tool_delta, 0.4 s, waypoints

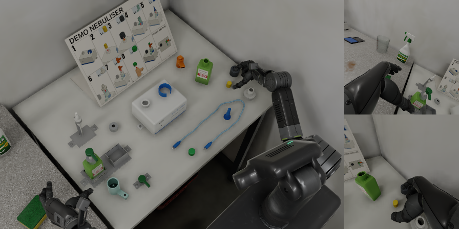R 312 1257 945, -58 81 10, 16 0 99, 50, tips 15 2 124, 16 90 125, 6 43 74, -10 40 66, -21 39 60. L -242 1090 409, 9 57 81, 99 0 -12, 96, tips 15 12 123, 21 -106 124, 4 -106 125, -13 -107 122, -28 -104 102. Base. Camera 1322, 4 85 52, 100 -5 0

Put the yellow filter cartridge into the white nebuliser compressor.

R500500500500501498481t500517499i500482499m500500499r500500500l500500499 L500499499 B500500500
